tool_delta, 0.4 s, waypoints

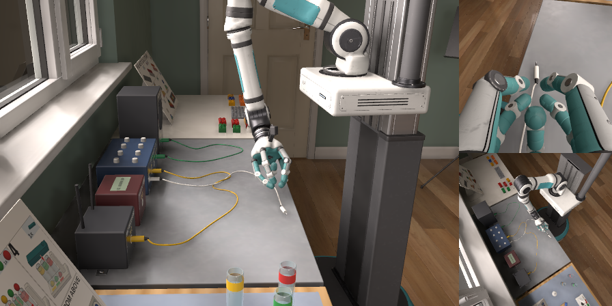R 143 559 1274, 20 59 -79, -68 66 32, 25, tips 0 -26 147, 23 -8 147, 8 12 147, 12 -17 93, -13 -5 147. Base. Camera 1357, 0 35 94, 100 -1 0

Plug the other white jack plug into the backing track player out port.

R510488550500500500499t500500500i500500500m500500500r500500500l500500500 B500500500
